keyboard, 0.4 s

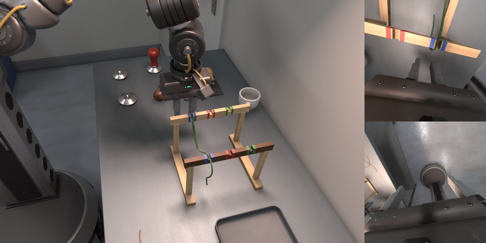R -471 221 159, 0 100 0, -97 0 -25, 110. L 12 494 511, 0 100 0, -97 0 -25, 26. Camera 1439, 1 71 70, 100 -1 0

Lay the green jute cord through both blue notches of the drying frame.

L> a1 r5 w4
